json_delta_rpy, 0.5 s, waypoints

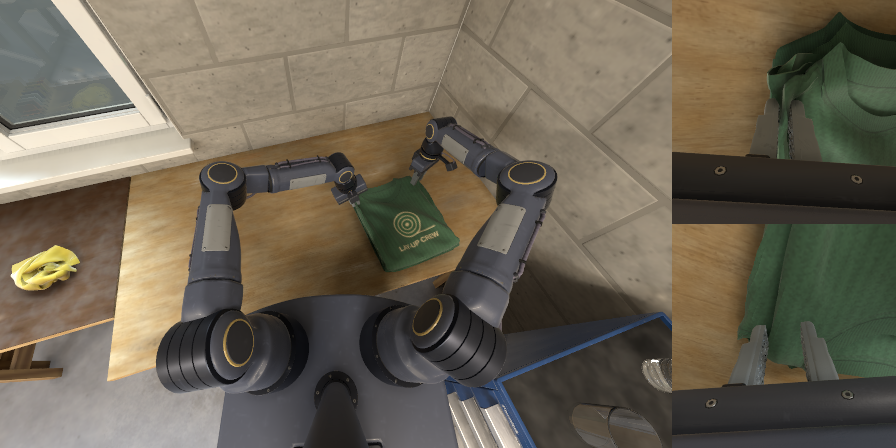R 618 -333 854, -2 4 -100, -63 77 4, 28. L 545 -96 825, 10 -27 -96, 32 -90 29, 8. Base. Head -2 61. Camera 40 -4 1578, 48 -2 -88, -4 -100 0

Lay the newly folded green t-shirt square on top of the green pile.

{"right": {"position": {"x": 3.7, "y": 1.3, "z": -10.1}, "rotation": {"roll": 0.3, "pitch": 1.2, "yaw": -19.7}}, "left": {"position": {"x": 0.0, "y": 0.1, "z": -0.2}, "rotation": {"roll": 0.2, "pitch": 0.0, "yaw": 0.0}}, "head": {"pan": -0.1, "tilt": 0.0}}
